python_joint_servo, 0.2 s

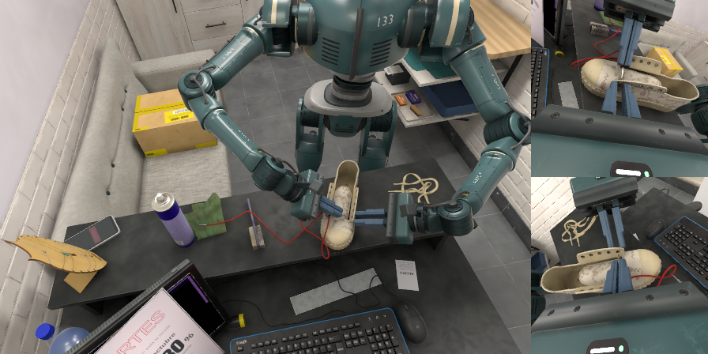R joints 81 34 -96 85 -53 46 -52, 503 -7 74, -4 76 -65, 99 -7 -14, 1. L joints 52 34 -59 76 -59 67 -69, 504 51 56, -12 -90 -43, -99 6 15, 10. Torso joints 487. Base. Camera 951 -30 785, -59 -19 -79, -20 98 -9
right.servo_j([1.417, 0.593, -1.670, 1.487, -0.925, 0.805, -0.906])
right.gripper.move(0.001)
left.servo_j([0.916, 0.592, -1.023, 1.322, -1.030, 1.163, -1.206])
left.gripper.move(0.010)
torso.move(0.487)
base.move(0.000, 0.000, 0.000)

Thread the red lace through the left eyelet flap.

right.servo_j([1.416, 0.585, -1.671, 1.483, -0.928, 0.802, -0.904])
